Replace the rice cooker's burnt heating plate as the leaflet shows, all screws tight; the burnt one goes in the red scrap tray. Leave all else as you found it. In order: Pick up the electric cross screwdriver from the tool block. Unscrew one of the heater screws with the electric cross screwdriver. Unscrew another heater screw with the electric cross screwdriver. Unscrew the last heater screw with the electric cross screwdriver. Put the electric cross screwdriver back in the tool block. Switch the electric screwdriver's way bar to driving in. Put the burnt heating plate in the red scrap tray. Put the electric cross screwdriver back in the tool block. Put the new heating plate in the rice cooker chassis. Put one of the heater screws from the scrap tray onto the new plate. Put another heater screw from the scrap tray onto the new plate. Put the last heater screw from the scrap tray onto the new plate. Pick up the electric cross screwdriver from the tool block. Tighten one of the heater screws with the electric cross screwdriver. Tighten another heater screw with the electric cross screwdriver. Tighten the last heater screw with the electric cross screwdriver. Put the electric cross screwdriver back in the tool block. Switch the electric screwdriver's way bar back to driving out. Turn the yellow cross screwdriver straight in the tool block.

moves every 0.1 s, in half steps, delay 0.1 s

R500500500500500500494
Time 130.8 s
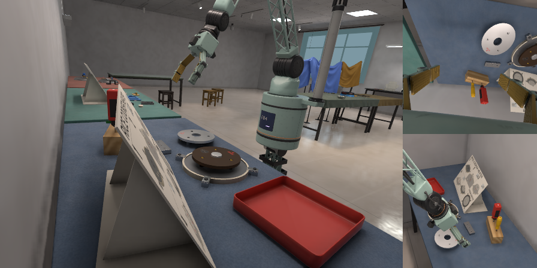C518 R477525512458585470549493413176e567354572

R498498496498506496500
R496496493495518494485
R495494489492528488500
R491490487489536488491
R488490486488540486500
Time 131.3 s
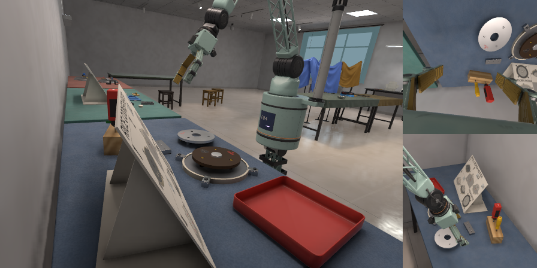C518 R476524510458587472534486407158e567354571

R488490486488542486490
R489490483488542486500
R489490483489542488490
R486490482489542488500
R486492482489542488489
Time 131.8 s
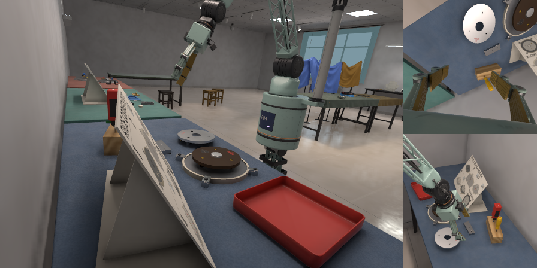C518 R473521506461589479491473404134e568354568

R486490482487542488500
R487490480487542488489
R488490481488542490500
R487492480488542490489
R486492478488542490500
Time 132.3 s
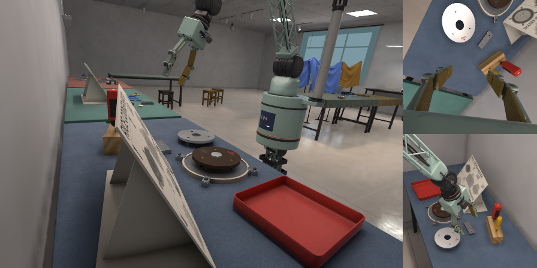C518 R470519501464592484450466420111e567356564

R485494479490542489489
R485494479490542489500
R484494477489544492489
R485492476489544492500
R485494474489542492488
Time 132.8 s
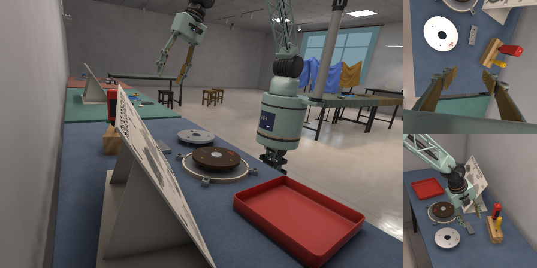C518 R465517494467594489418466453084e564360559

R483496475491542491500
R484496472491544491489
R483496471490544494500
R481498472490544494500
R479498472490544494500
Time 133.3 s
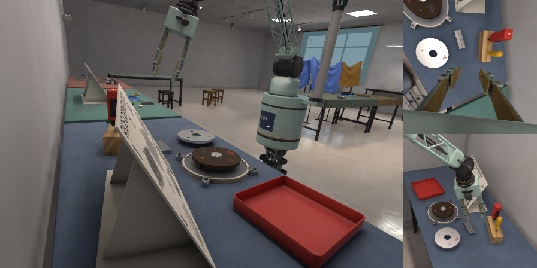C518 R461515487472596494404472495064e559365553

R478498471490544494500
R479500468492544493500
R478500466493542495500
R477502464491544496500
R479502463491544496500
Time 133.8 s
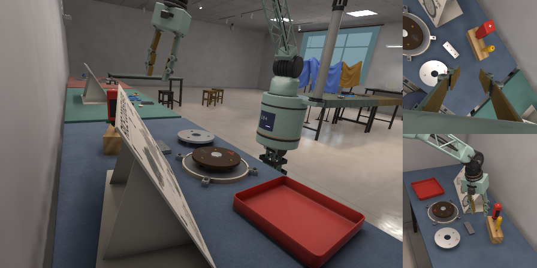C518 R455515479477597497408479534064e553372546

R476504461491544496500
R472504458491544496500
R471504456491544496500
R470506455491544496500
R467510449492544497500
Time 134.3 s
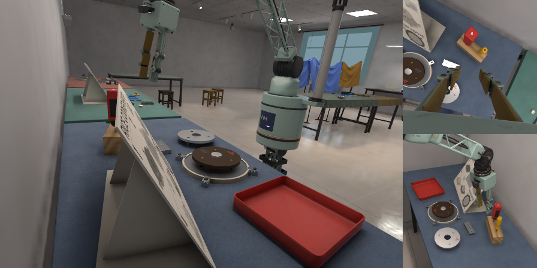C518 R449515468482598499431488571064e545382538

R464510447490544498500
R461510441488544499500
R456512435488542499500
R459512438489532501500
R468510451491518505500
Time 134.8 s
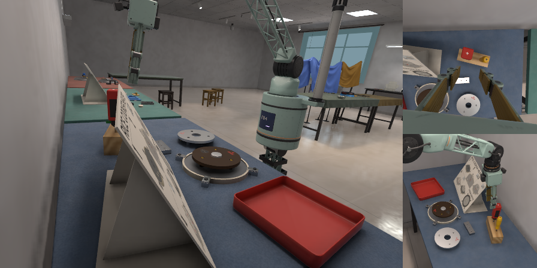C518 R437518451486599499471497596064e536399528

R481504472494508505500
R492502488
R499500498496500502500
hold
R500500500
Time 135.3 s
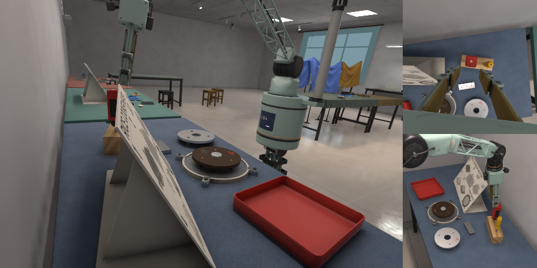C518 R434519445484599497477500597064e533406524

hold
hold
hold
hold
R490526498502500495500
R482552496503500492496
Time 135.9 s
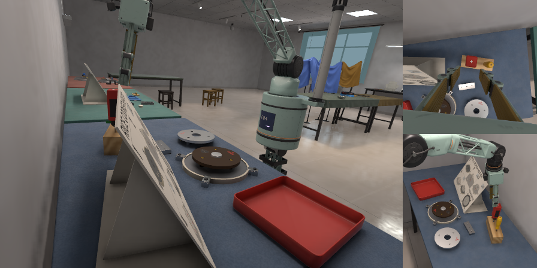C518 R434519445484599496477500597064e533405524

R472576494503500489500
R474576498503500487494
R471582497502502486500
R473582496503502487500
R479566495502500490500
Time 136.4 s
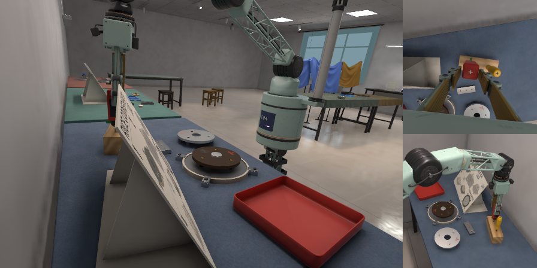C518 R427539444496600500478499598058e521428519

R485548497501500493500
R491526500
R496510500497500499497
hold
R500498500500500500471
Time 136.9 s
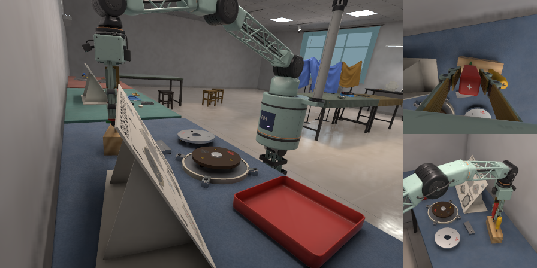C518 R424548444501600500478500597055e514446517

hold
hold
hold
hold
hold
R497472499
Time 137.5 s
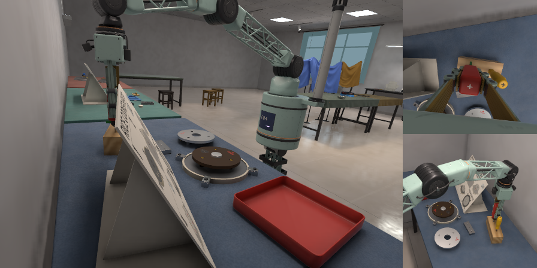C518 R424548444501600500478500597041e514445517

R497440499
R500404500
R504394500500500500500
R528410497
R555432494
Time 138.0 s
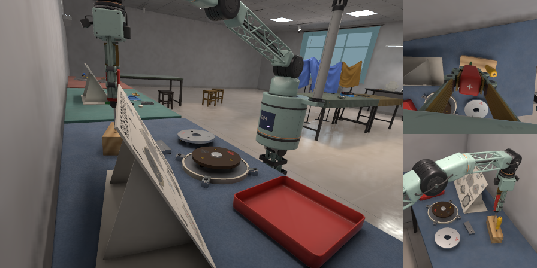C518 R425528443501600500478500597041e515441518

R580464493
R593488493502502499500
R601500491
R607500490
R610498491
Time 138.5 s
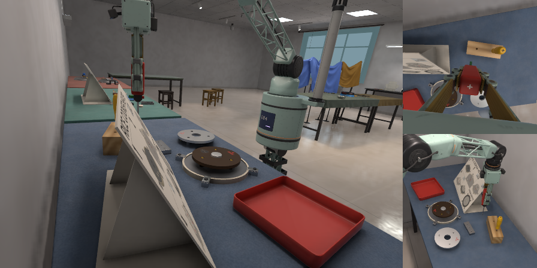C518 R446523441500600500479500598041e531413519

R610500491501500497500
R607502490
R609502489
R610502491
R610502491
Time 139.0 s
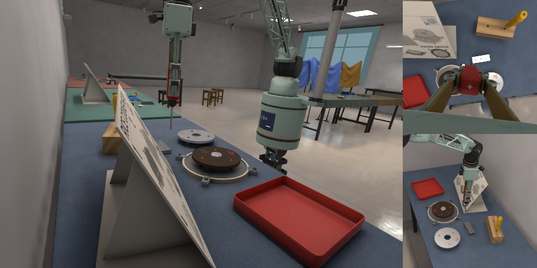C518 R479524439499600500479500598041e550393520

R609502489
R609502489
R601508491501498497500
R588516493
R561528496
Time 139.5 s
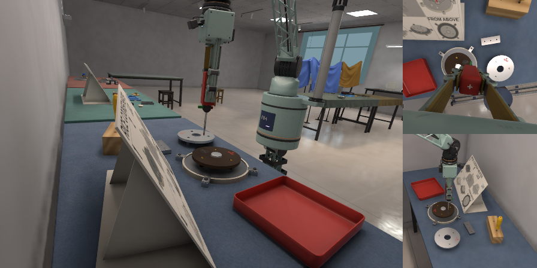C518 R509527436499600500478500598041e567382519

R530534498
R509526500
R500510500
R500498500
hold
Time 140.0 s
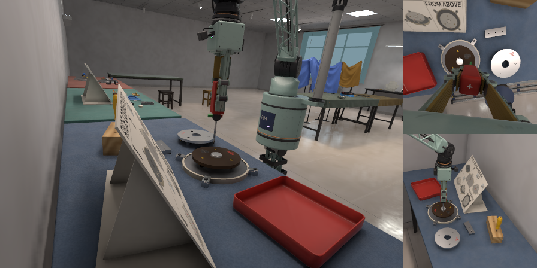C518 R515533436501600500478500598041e569383517

hold
hold
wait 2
R508512503
R515524503
R513526503
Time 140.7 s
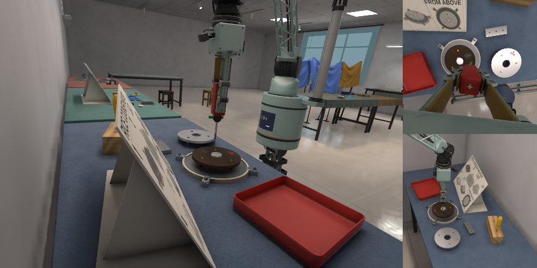C518 R516535436501600500478500598041e569383517

R505520502
R500518500
R498516501
R499514503
hold
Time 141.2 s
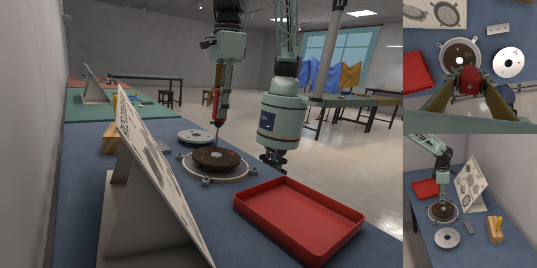C518 R517539436501600500478500598041e569384515

R500514500
hold
hold
R501514502500498500500
hold
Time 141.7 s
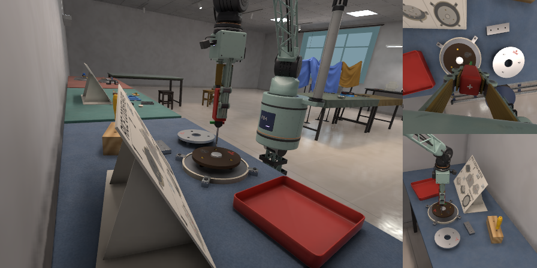C518 R518539436501600500478500598041e569384515

R500512500
hold
hold
R501512502
hold
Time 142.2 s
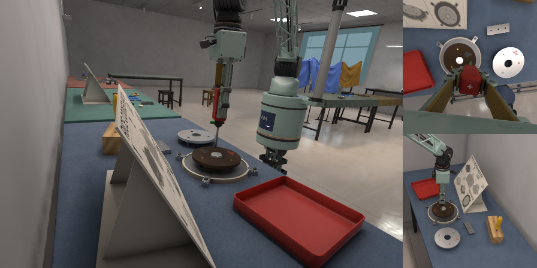C518 R517538436501600500477500597041e569384515

hold
hold
hold
hold
R500512500
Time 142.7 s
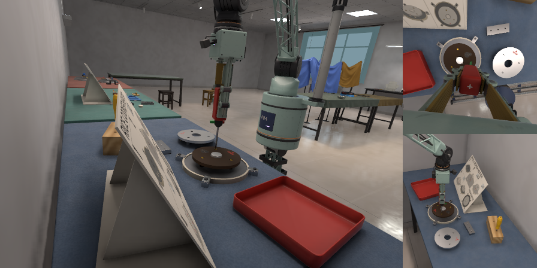C518 R518538436501600500477500597041e569384515

hold
hold
hold
hold
hold
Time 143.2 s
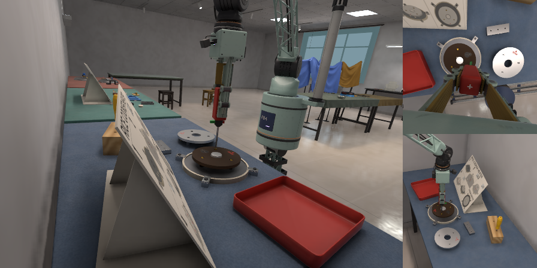C518 R518538436501600500477500597041e569384515

hold
hold
R501512502
hold
hold
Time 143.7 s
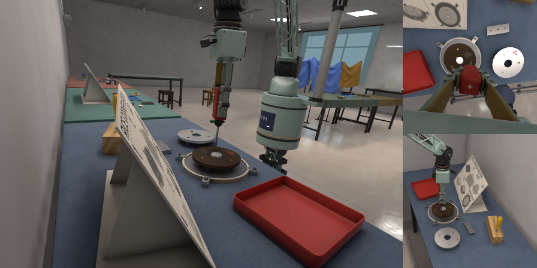C518 R518538436501600500477500597041e569384516

hold
hold
hold
hold
hold
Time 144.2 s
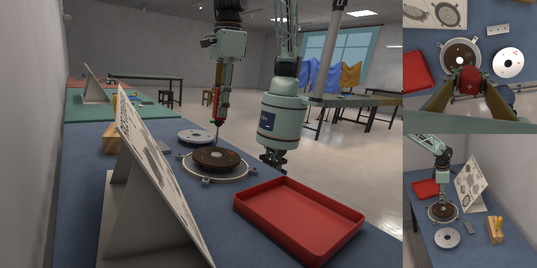C518 R518538436500600500477500597041e569384516

hold
hold
hold
hold
hold
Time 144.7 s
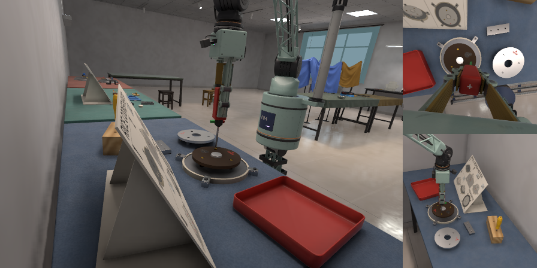C518 R518538436501600500477500597041e569384516

hold
hold
hold
hold
hold
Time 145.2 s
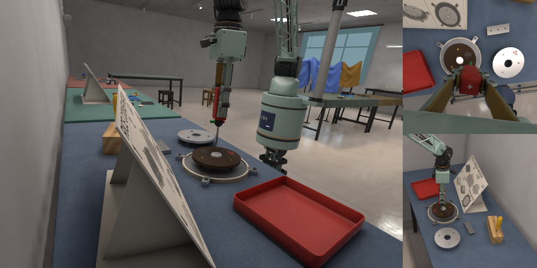C518 R518538436501600500477500597041e569384516

hold
hold
R500500500
R502488499
R507474487
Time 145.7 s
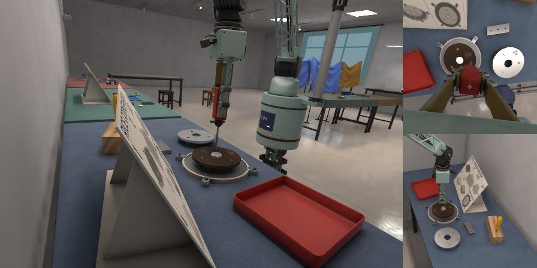C518 R518538436501600500477500597041e569384516

R515468472
R528482450
R536496430
R541502425
R537502432
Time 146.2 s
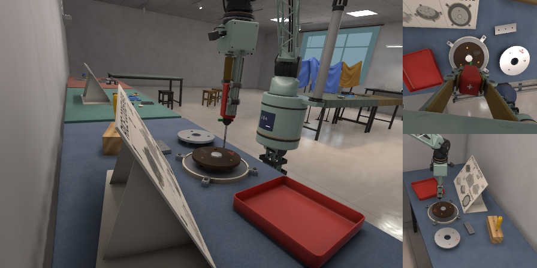C518 R524533424501600501477499597041e573386511

R525512456
R511518478
R504514494
hold
hold
